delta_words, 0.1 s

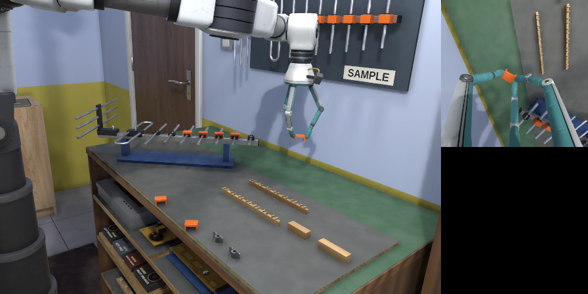R 221 291 1006, 0 100 0, -99 0 11, 18, tips 0 -33 201, 4 4 199, -6 4 199. Base. Camera 453, 1 32 95, 100 -2 0

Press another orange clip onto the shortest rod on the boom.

R right 0 tipaway 0 close 1t500526494i487481491m514480490 B496558500
